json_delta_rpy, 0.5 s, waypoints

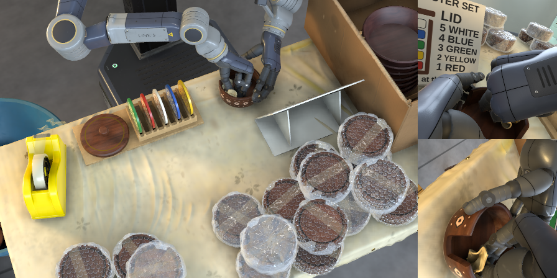R 546 -32 28, 44 -23 -87, 10 97 -21, 0, tips 15 39 125, 24 51 126, 7 51 127, -10 44 55, -22 42 51. L 519 3 39, -4 -82 -57, -100 6 -2, 96, tips 18 2 126, 31 -126 113, 4 -116 123, -13 -112 119, -28 -97 106. Camera 1364 -508 1408, -46 22 -86, 46 89 -2

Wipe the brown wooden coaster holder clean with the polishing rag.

{"right": {"position": {"x": 11.9, "y": 14.2, "z": 0.0}, "rotation": {"roll": -6.6, "pitch": -6.2, "yaw": 39.5}, "thumb": {"thumb_x": 4.4, "thumb_y": 34.5, "thumb_z": -17.4}, "index": {"index_x": -4.9, "index_y": -17.4, "index_z": -7.9}, "middle": {"middle_x": -3.6, "middle_y": -20.6, "middle_z": -12.5}, "ring": {"ring_x": -0.2, "ring_y": -0.5, "ring_z": 0.5}, "little": {"little_x": 0.8, "little_y": -1.0, "little_z": 1.2}}, "left": {"position": {"x": 0.0, "y": 0.3, "z": -3.1}, "rotation": {"roll": 0.0, "pitch": 1.0, "yaw": 0.3}, "grip": 0.97, "thumb": {"thumb_x": -1.8, "thumb_y": -29.9, "thumb_z": 0.9}, "index": {"index_x": 0.1, "index_y": -1.2, "index_z": -1.0}, "middle": {"middle_x": -0.5, "middle_y": 25.2, "middle_z": 3.6}, "ring": {"ring_x": 0.6, "ring_y": 7.6, "ring_z": 2.7}, "little": {"little_x": 0.0, "little_y": -0.5, "little_z": 0.3}}}
